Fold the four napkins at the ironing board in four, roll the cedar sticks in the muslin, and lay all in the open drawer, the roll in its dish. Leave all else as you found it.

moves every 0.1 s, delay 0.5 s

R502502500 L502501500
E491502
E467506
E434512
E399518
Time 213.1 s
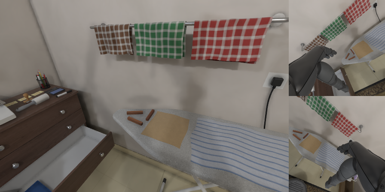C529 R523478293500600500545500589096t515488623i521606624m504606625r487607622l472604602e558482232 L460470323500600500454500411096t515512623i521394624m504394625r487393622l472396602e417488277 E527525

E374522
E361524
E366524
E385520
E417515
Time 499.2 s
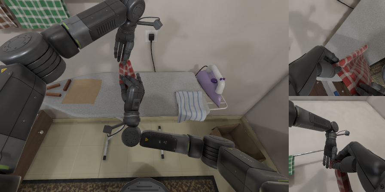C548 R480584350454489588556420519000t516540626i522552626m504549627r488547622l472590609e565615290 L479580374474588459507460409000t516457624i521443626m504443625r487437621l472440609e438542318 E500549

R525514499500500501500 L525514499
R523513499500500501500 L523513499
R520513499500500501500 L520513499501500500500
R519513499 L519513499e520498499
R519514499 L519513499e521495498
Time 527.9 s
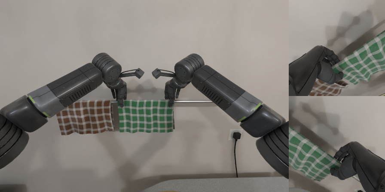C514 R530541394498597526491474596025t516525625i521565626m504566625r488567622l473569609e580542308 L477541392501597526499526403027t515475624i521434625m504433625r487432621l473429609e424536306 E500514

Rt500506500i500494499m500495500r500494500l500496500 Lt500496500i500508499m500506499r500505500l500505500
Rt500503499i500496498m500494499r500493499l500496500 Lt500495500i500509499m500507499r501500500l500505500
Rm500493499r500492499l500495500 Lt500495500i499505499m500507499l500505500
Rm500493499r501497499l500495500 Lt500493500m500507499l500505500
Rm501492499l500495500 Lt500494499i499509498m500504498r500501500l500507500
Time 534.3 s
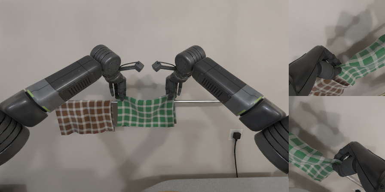C514 R531535394498597526492474596000t516539623i521554625m504553625r487552621l472552609e578538308 L477535391501597526498526403000t515461624i522447626m504446625r488447622l472449609e426533305 E500514

R501494498 L499494498
R501494498 L499494497r500501500
R501494497 L500494497
R501495497 L500495498
R501495498 L500495498r500501499
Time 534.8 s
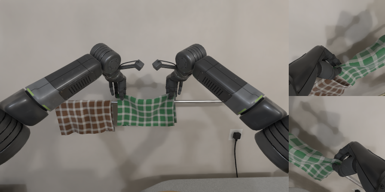C514 R531534393498597526492474596000t516539623i521554625m504553625r487552621l472552609e578538307 L477534391501597526498526403000t515461624i522447626m504446625r488448622l472449609e426532305 E500514

R500497498 L500497498
R500497498 L500498498
L500499498
Lr500499500
hold
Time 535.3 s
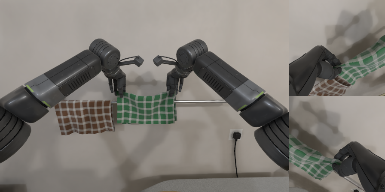C514 R531531393498597526492474596000t516539623i521554625m504553625r487552621l472552609e577536307 L476531391501597526498526403000t515461624i522447626m504446625r488449622l472449609e427531305 E500514

hold
hold
Lr500499500
hold
hold
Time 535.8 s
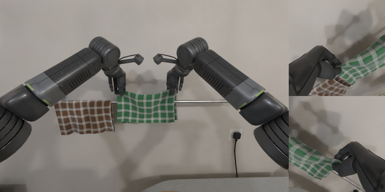C514 R531529393498597526492474596000t516539623i521554625m504553625r487552621l472552609e576535307 L476530390501597526498526403000t515461624i522447626m504446625r488449621l472449609e428530305 E500514

hold
R500495495501500500500 L499495495r500499500
R501489491502500501500 L498489492501501500500
R501483485504501501500 L498483487503501500500
R502482481504501500500 L498482482504501500500
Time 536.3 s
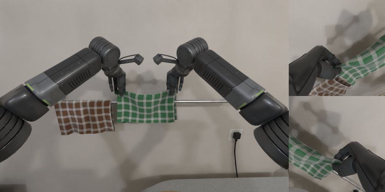C514 R531530393498597526492474596000t516539623i521554625m504553625r487552621l472552609e576535307 L476530390501597526498526403000t515461624i522447626m504446625r488448621l472449609e428530305 E500514

R501487476504501500500 L499486476504501500500r500499500
R501495472503500500500 L499495473503501500500e482496492
R501502468503500500500e522502493 L500501470503500500500
R501503466503500500500 L500503468503500500500
R500504464502500501500 L501504466r500499500
R500504464502500501500 L501504465502500500500
